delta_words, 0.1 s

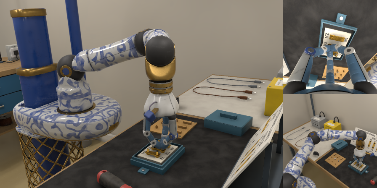R 39 353 650, 0 100 -1, -63 0 78, 0, tips 0 -6 144, 7 4 145, -6 4 145. Base. Camera 402, -2 31 95, 100 5 0

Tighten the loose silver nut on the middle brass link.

R down 5 cw 7t500505497i492495495m509494495 B500500500
